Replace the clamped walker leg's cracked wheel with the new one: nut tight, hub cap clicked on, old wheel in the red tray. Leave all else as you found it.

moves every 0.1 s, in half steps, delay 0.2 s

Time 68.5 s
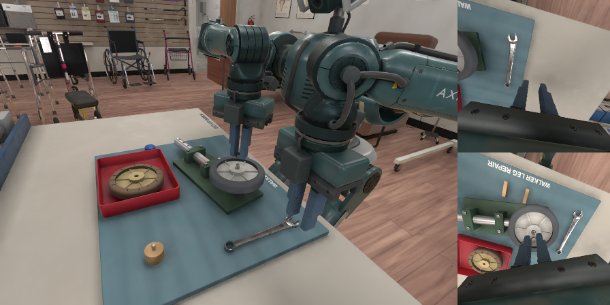C528 R509562364499600500586501449012e490512436 L530563317500600500547500412022e604518313

R500516500
R500514500
R500510500
hold
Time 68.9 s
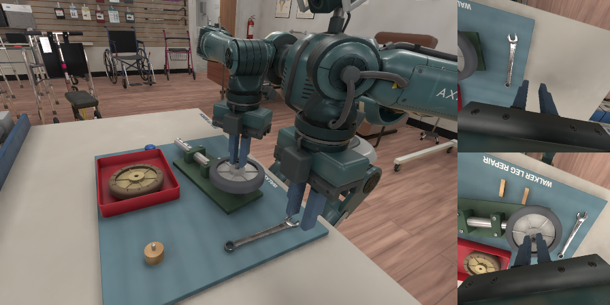C528 R509568364499600500586501449012e489515436 L530563317500600500547500412022e604518313

hold
R500504500500546500500
R500504500500592500500
R500504500500612500500
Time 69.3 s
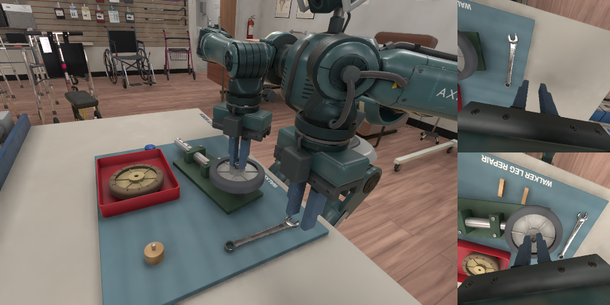C528 R509568364499600500584501446012e489515436 L530563317500600500547500412022e604518313

R499504501500614500500
R499504501500614500500
R499504501500616500500e503482503 L500500500
R499504501500616500500
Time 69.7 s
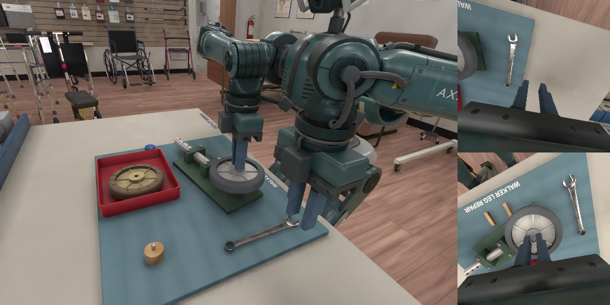C528 R509569364500600500520500402012e489514437 L530563317500600500547500412022e604518313

R499504501501616501500
R499504501501616501500
R499504501501616501500
R499504501501614501500
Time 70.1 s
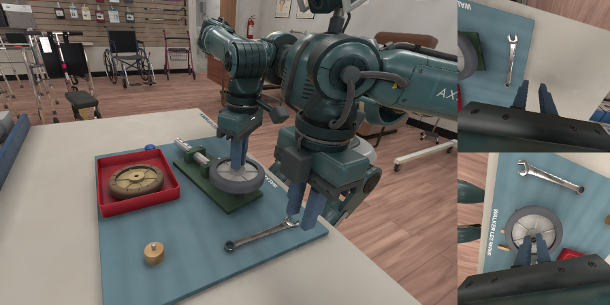C528 R509569364500600500441500419012e490511437 L530563317500600500547500412022e604518313

R499504501500616500500
R499504501500616500500
R499504501501614501500
R499504501501614501500
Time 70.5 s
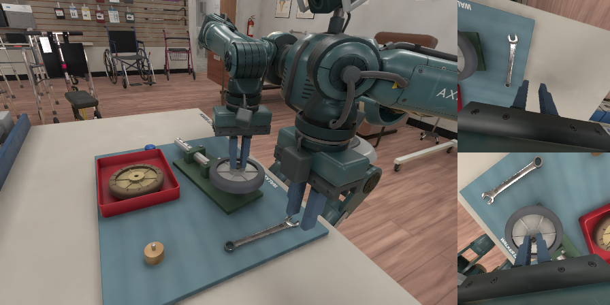C528 R509569364500600499401500490012e491508437 L530563317500600500547500412022e604518313

R500504500500616500500
R500504500500616500500e511478500
R500504500500616500500
R500504500500614500500
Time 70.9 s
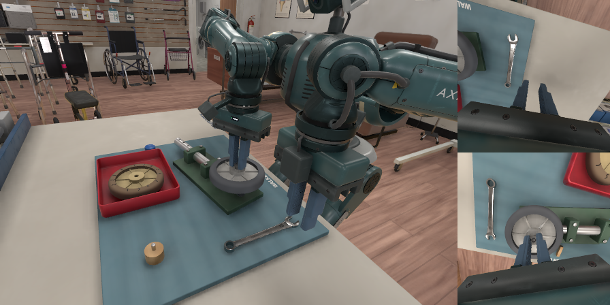C528 R509569364499600499425500566012e492505437 L530563317500600500547500412022e604518313

R500502500500616500500
R500502500500616500500
R500502500500614500500
R500502500500614500500
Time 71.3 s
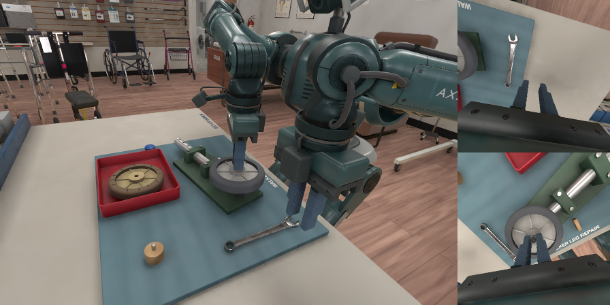C528 R509569364499600500499500600012e495500437 L530563317500600500547500412022e604518313

R500502500500606500500
R500502500500568500500
hold
R500502500500504500500
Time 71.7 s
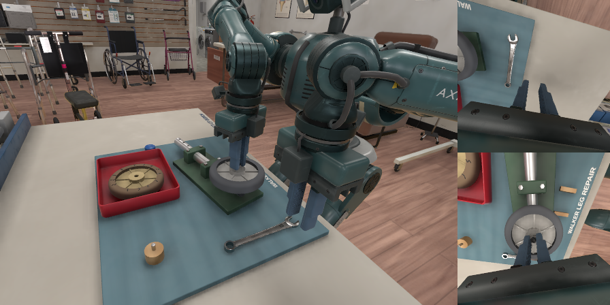C528 R509569364499600500569501572012e498496436 L530563317500600500547500412022e604518313

hold
hold
R501502499500498500510
hold
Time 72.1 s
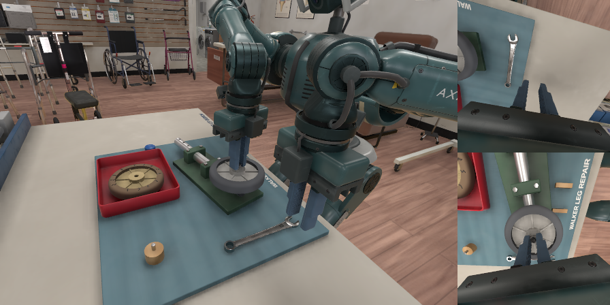C528 R509569364499600500573501568012e498496436 L530563317500600500547500412022e604518313

hold
hold
R500500500500492500500
R500500500500456500500
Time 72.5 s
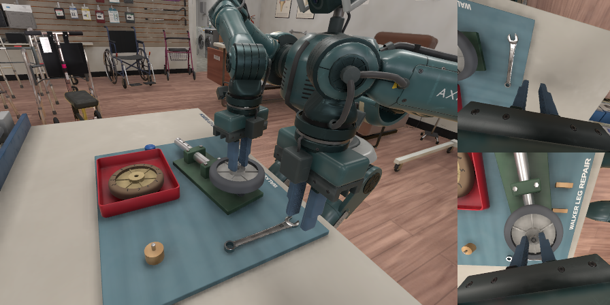C528 R509569364499600500573501569022e499496436 L530563317500600500547500412022e604518313

R499500501500416500500
R499500501500394500500
R500500500500390500500
R500500500500390500500
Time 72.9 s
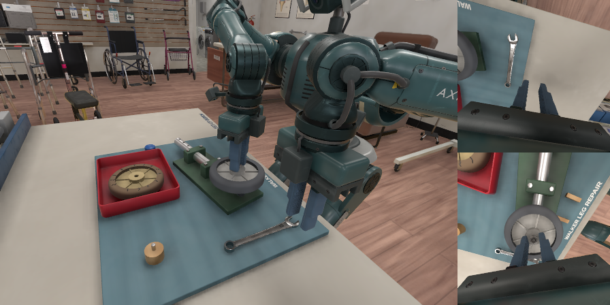C528 R509569364499600500539500592022e497498436 L530563317500600500547500412022e604518313

R500500500500390500500
R500500500500390500500
R500500500500388500500e494510500
R500500500500390500500
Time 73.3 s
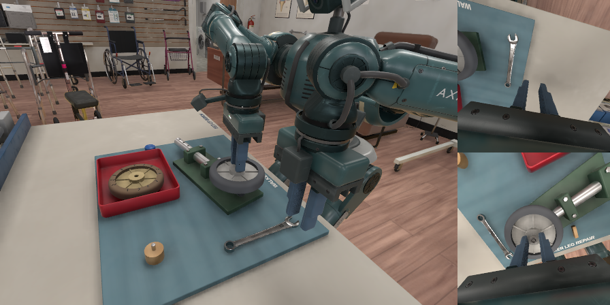C528 R509569364499600500461500592022e494502437 L530563317500600500547500412022e604518313

R500500500500390500500
R500500500500390500500
R500500500500388500500
R500500500500390500500
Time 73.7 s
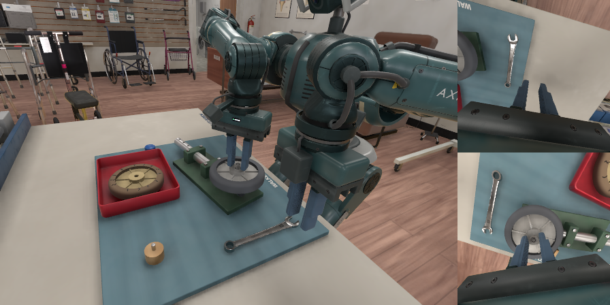C528 R509569364499600500406500535022e492505437 L530563317500600500547500412022e604518313

R500500500500390500500
R500500500500390500500
R500500500500390500500
R500500500500390500500
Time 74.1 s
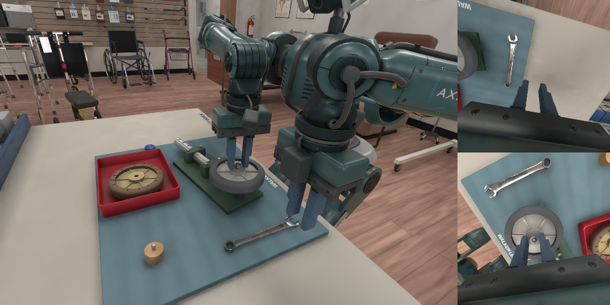C528 R509569364499600500410499457022e491509437 L530563317500600500547500412022e604518313

R500500500500390500500
R499500501500390500500
R500500500500388500500
R500500500500388500500
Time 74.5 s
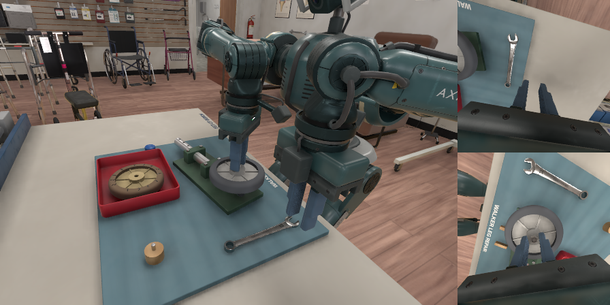C528 R509569364499600500468500405022e490512437 L530563317500600500547500412022e604518313

R500500500500390500500
R500500500500390500500
R500500500500388500500
R500500500500390500500
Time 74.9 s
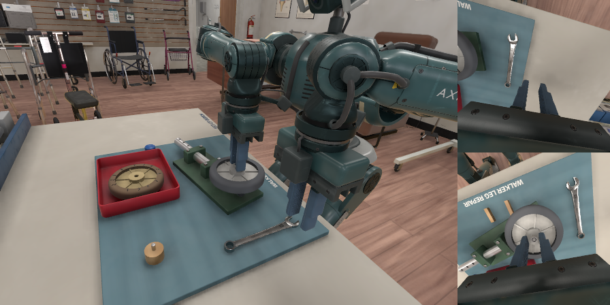C528 R508569364499600500546500411022e489514437 L530563317500600500547500412022e604518313

R500500500500396500500
R500500500500434500500
R500500500
hold
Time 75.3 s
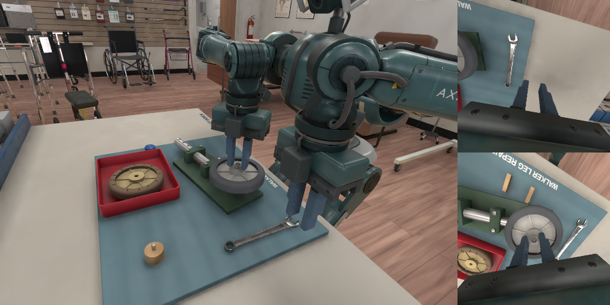C528 R509569364500600500595500467022e488516437 L530563317500600500547500412022e604518313

R500500500500500500478
hold
hold
hold
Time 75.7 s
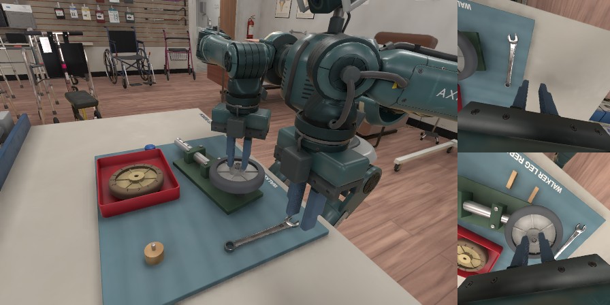C528 R509569364500600500596500472016e488517437 L530563317500600500547500412022e604518313

R500500500501508501500
R500500500501546501500
R500500500500586500500
R500500500500606500500e501484504
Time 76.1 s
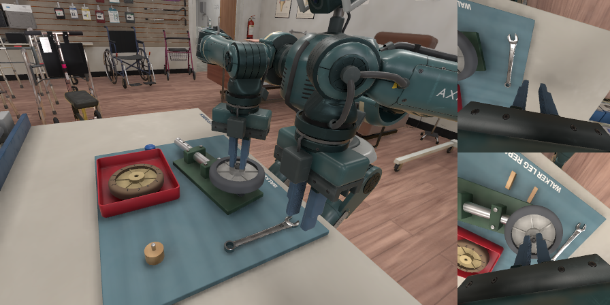C528 R509569364499600500594501466012e489516437 L530563317500600500547500412022e604518313

R500500500500608500500
R499500501500610500500
R499500501500612500500
R499500501501610501500
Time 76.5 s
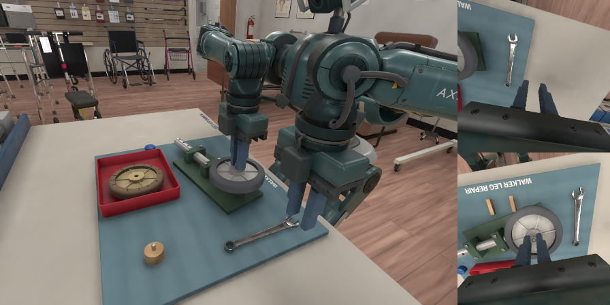C528 R509569364500600500545500411012e489514437 L530563317500600500547500412022e604518313

R499500501501610501500
R499500501500610500500
R499500501500610500500
R499500501501610501500
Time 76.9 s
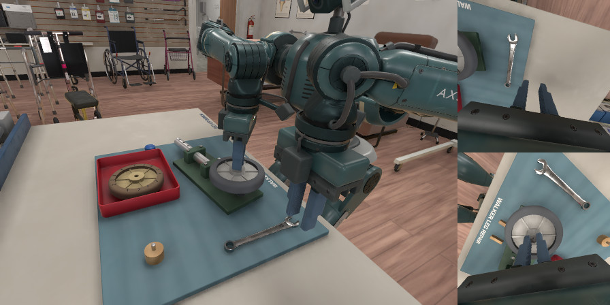C528 R509569364500600500467500406012e490512437 L530563317500600500547500412022e604518313

R499500501501612501500
R499500501500612500500
R499500501500610500500
R499500501501610501500e510476502
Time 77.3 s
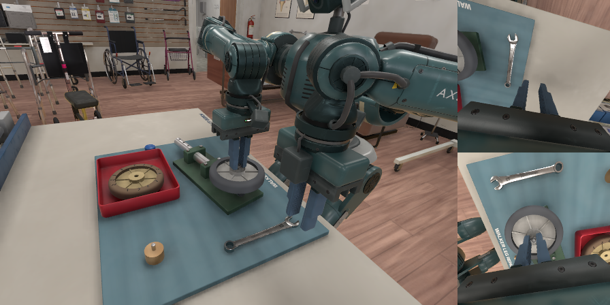C528 R509569364499600500414499450012e490510437 L530563317500600500547500412022e604518313

R500500503501610501500
R500498503500610500500
R501498501500610500500
R501498501500610500500
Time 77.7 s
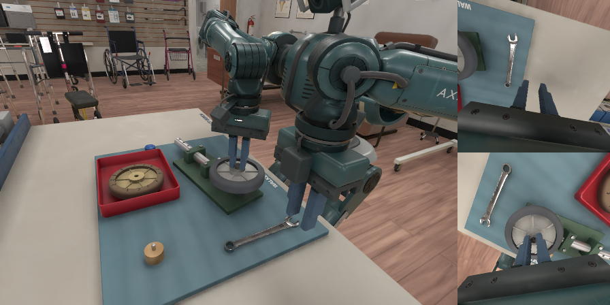C528 R509569364499600499407500537012e492506437 L530563317500600500547500412022e604518313

R501498501500610500500
R501498501501612499500
R501498501501612499500
R501498501500610500500
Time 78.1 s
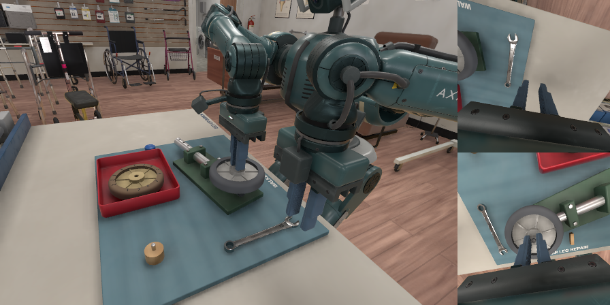C528 R508569364499600499462500593012e493502437 L530563317500600500547500412022e604518313

R500498500500610500500
R501498499500610500500
R501498499500602500500
R501498499500564500500
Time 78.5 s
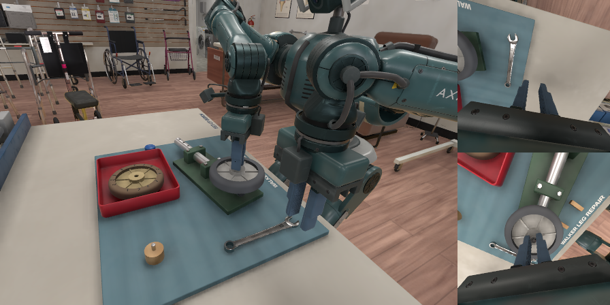C528 R508569364499600500541501591012e496499437 L530563317500600500547500412022e604518313

R501498499500526500500
hold
hold
R501498499500498500510
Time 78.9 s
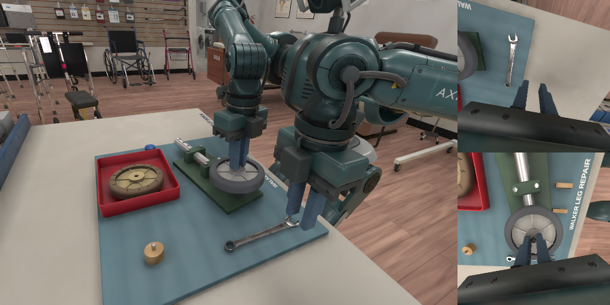C528 R508569364499600500573501568012e498496436 L530563317500600500547500412022e604518313

hold
hold
hold
R499500501500492500500
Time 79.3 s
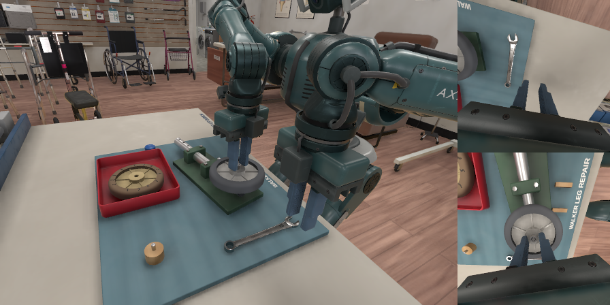C528 R509569364499600500573501568022e498496436 L530563317500600500547500412022e604518313

R499500501500454500500
R500500500500414500500
R500502500500394500500
R500500500500390500500
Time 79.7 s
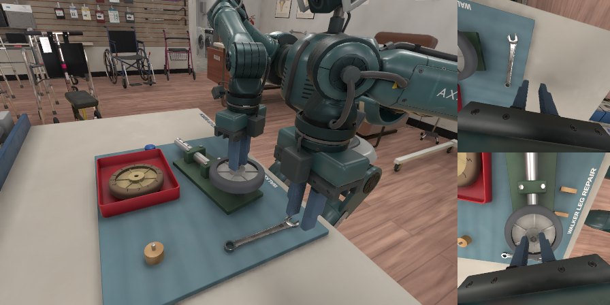C528 R509569364499600500556501583022e497497436 L530563317500600500547500412022e604518313

R500500500500390500500
R500500500500390500500
R500502500500390500500
R500500500500390500500
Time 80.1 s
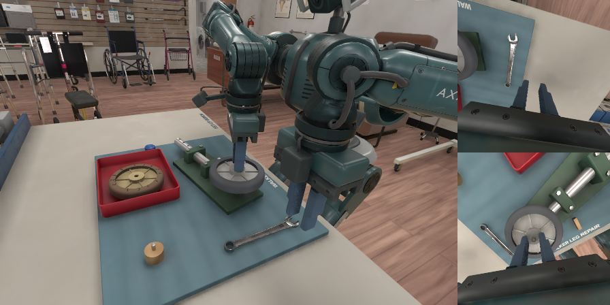C528 R509569364499600500480500598022e494501437 L530563317500600500547500412022e604518313

R500500500500390500500
R500500500500390500500e496510498
R500500500500390500500
R500500500500388500500
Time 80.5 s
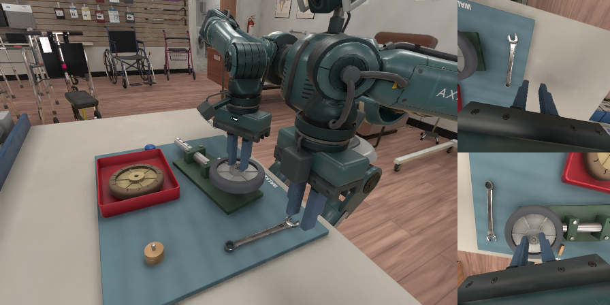C528 R509569364499600500416500554022e492505437 L530563317500600500547500412022e604518313

R500502500500388500500
R500502500500390500500
R500500500500390500500
R499500501500390500500
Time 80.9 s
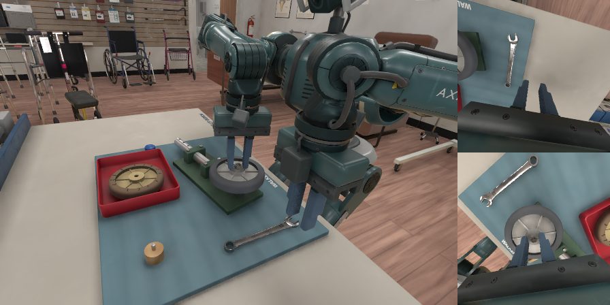C528 R509569364499600500403499476022e491508437 L530563317500600500547500412022e604518313

R500500500500390500500
R500500500500390500500
R500500500500388500500
R500500500500390500500
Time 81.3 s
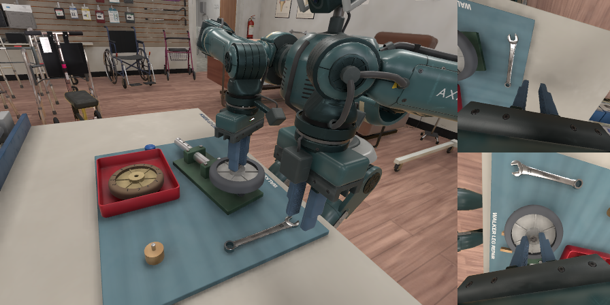C528 R509569364499600500450500414022e490511437 L530563317500600500547500412022e604518313

R500500500500390500500
R500500500500390500500
R500500500500390500500
R500500500500390500500
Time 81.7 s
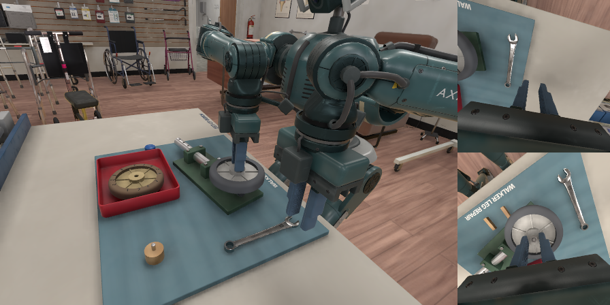C528 R509569364499600500518500402022e489514437 L530563317500600500547500412022e604518313

R500500500500388500500
R500500500500396500500
R500500500501434501500
hold
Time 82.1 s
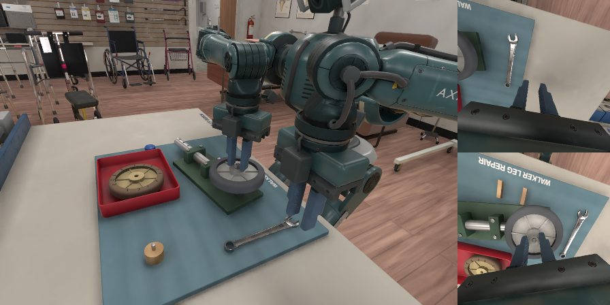C528 R509569364500600500589500453022e488516437 L530563317500600500547500412022e604518313

R500502500500496500500
R500500500500500500478
hold
hold
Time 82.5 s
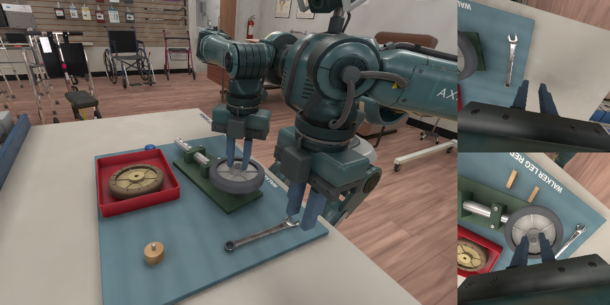C528 R508569364499600500596501472021e489517437 L530563317500600500547500412022e604518313

hold
R500500500500508500500
R500500500500544500500
R500500500500586500500
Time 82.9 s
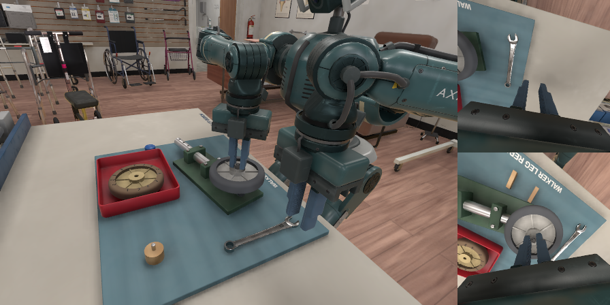C528 R509569364499600500596501471012e489517436 L530563317500600500547500412022e604518313

R500500500500606500500
R500500500500610500500e503484503
R500500500500610500500
R499500501500610500500
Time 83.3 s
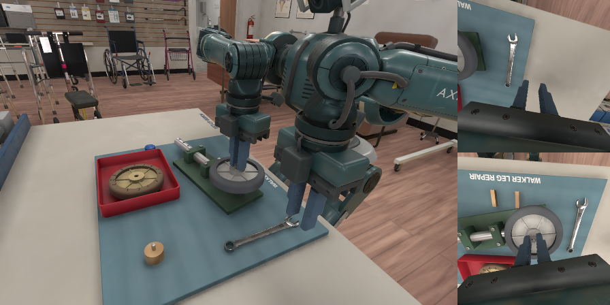C528 R509569364499600500562501422012e489516436 L530563317500600500547500412022e604518313

R499500501499610501500
R499500501499610501500
R499500501500612500500
R499500501500612500500
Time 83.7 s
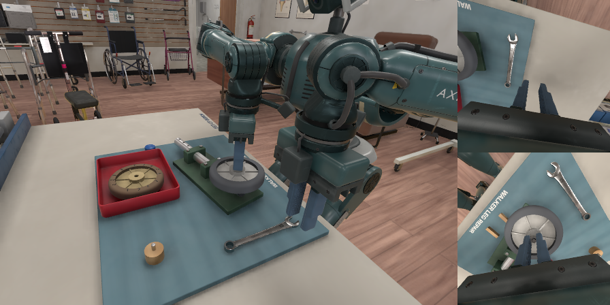C528 R509569364499600500487500401012e489513437 L530563317500600500547500412022e604519313

R499500501500610500500
R499500501500610500500
R499500501500610500500
R499500501500610500500
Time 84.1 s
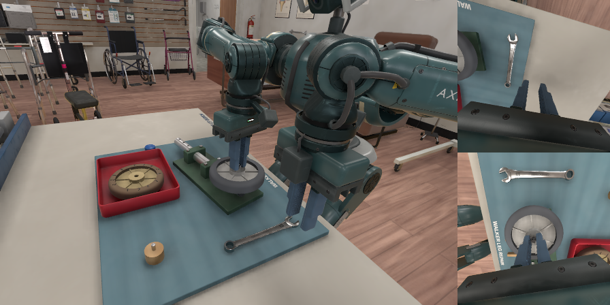C528 R509569364500600500419499441012e490511437 L530563317500600500547500412022e604519313

R499500501501612501500
R499500501501612501500e510478499
R500500500500610500500
R500500500500610500500
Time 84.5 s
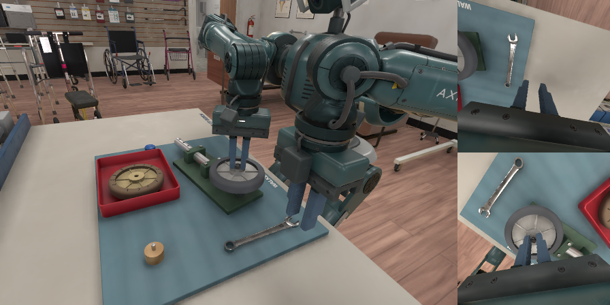C528 R509569364499600500402499518012e491508437 L530563317500600500547500412022e604519313

R500500500500610500500
R500500500500610500500
R500500500500610500500
R500498500500612500500
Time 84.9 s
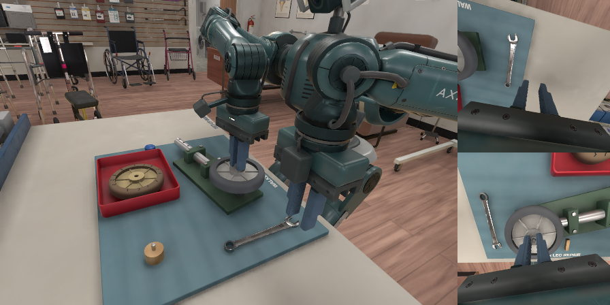C528 R509569364499600500444500583012e493504437 L530563317500600500547500412022e604518313

R500498500500612500500
R500498500500610500500
R500498500500610500500
R500498500500602500500e520476498
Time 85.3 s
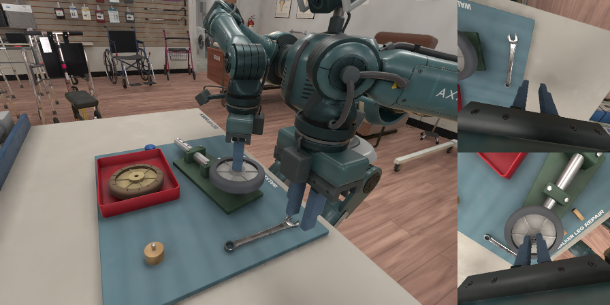C528 R509569364499600500522500598012e495500437 L530563317500600500547500412022e604518313

R500498500500566500500
R501498499500526500500
hold
hold
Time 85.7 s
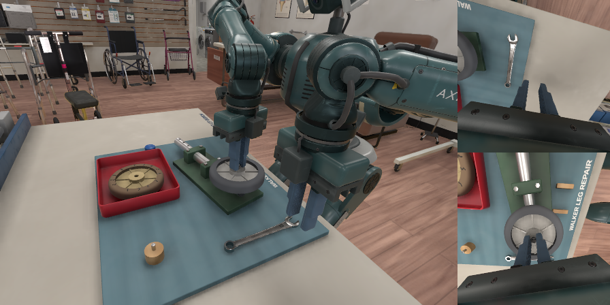C528 R509569364499600500572501569012e498496436 L530563317500600500547500412022e604519313

R500498500500498500510
hold
hold
R500500500500500500500
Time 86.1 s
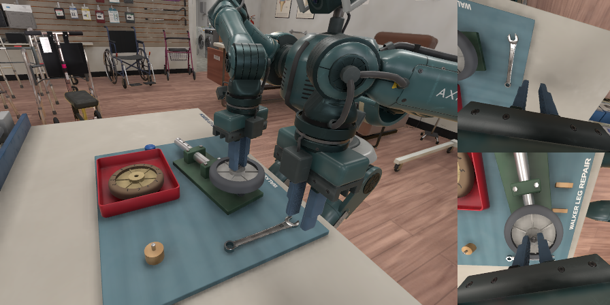C528 R509569364499600500573501569021e498496436 L530563317500600500547500412022e604519313

R500500500500494500500
R500500500500456500500
R500502500500414500500
R500502500500394500500
R500500500500390500500
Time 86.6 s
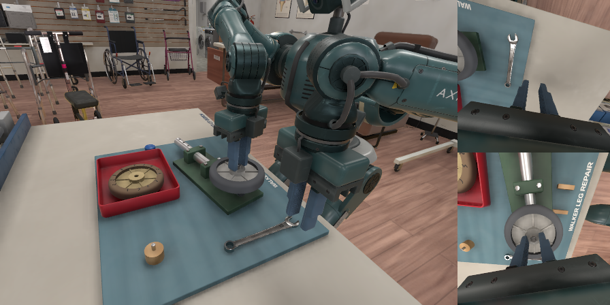C528 R509569364499600500563501577022e498497436 L530563317500600500547500412022e604519313

R500500500500390500500
R500500500500390500500
R500502500500390500500
R500500500500388500500
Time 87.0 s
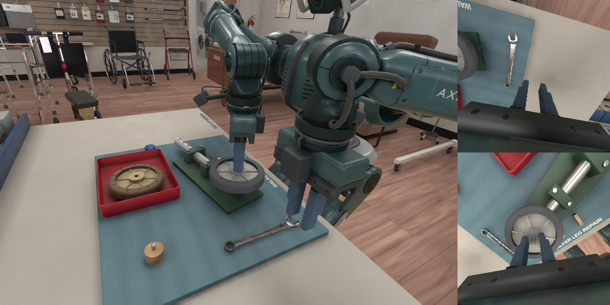C528 R509569364499600500490500599022e494501437 L530563317500600500547500412022e604519313

R500500500500388500500
R500500500500390500500
R500502500500390500500
R500500500500390500500
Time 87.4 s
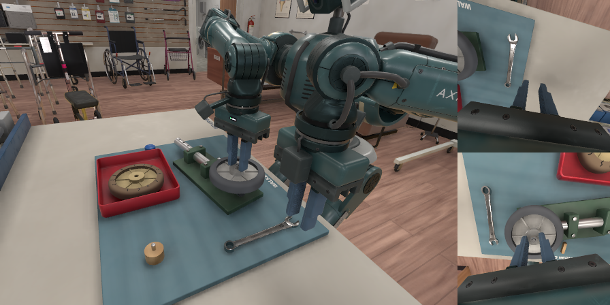C528 R509569364500600500421500561022e492506437 L530563317500600500547500412022e604519313

R499500501500390500500
R500500500500390500500
R501502501500390500500
R500500500500388500500
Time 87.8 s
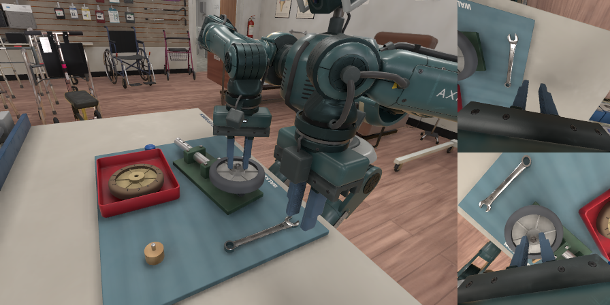C528 R509569364499600500401499486022e491509437 L530563317500600500547500412022e604519313

R500500500500390500500
R500500500500390500500
R500500500500390500500
R500500500500388500500e499504499
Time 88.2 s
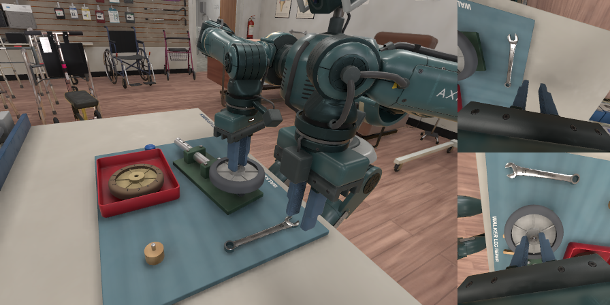C528 R509569364499600500441500419022e490512437 L530563317500600500547500412022e604519313

R500500500500390500500
R500500500500390500500
R500502500500390500500
R500500500500388500500
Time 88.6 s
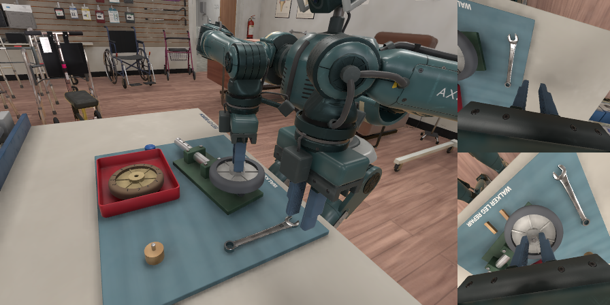C528 R509569364499600500518500402022e489514437 L530563317500600500547500412022e604518313

R500500500500388500500
R500500500500398500500
R500500500500436500500
R500500500501474501500
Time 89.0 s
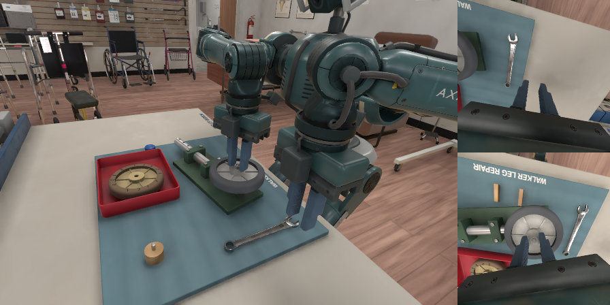C528 R509569364499600499584500445022e489516437 L530563317500600500547500412022e604518313

hold
R500500500500500500478
R500500500
hold
